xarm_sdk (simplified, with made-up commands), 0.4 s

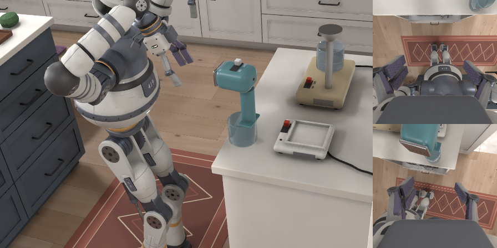R 314 -209 1159, 36 15 -92, 17 -98 -10, 90. L 272 70 1217, 0 0 -100, 0 -100 0, 120. Camera 934 -1403 1944, -38 72 -58, 91 39 -12
right.set_servo_cartesian([313.5, -208.7, 1158.9, -173.9, -22.4, 7.4])
right.set_gripper_position(637)
left.set_servo_cartesian([272.2, 70.1, 1216.9, 179.9, -0.1, 0.0])
left.set_gripper_position(850)

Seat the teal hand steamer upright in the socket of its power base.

right.set_servo_cartesian([336.0, -217.4, 1118.8, -171.0, -39.4, 12.6])
left.set_servo_cartesian([272.1, 70.0, 1217.2, 180.0, -0.1, 0.0])
